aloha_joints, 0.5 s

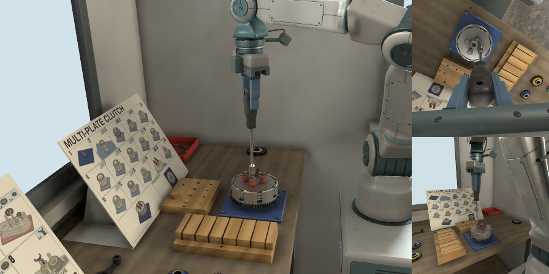R joints 84 -36 63 103 32 95 123, 399 90 1119, 0 1 -100, -56 83 0, 31. Torso joints 412. Base. Camera 230 1056 1402, 27 -90 -35, -96 -26 -6
[1.469, -0.620, 1.097, 1.792, 0.554, 1.650, 2.139, 0.29, 0.412, 0.000, 0.000, 0.000]

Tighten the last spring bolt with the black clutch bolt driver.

[1.398, -0.531, 1.105, 1.764, 0.479, 1.629, 1.906, 0.19, 0.413, 0.000, 0.000, 0.000]
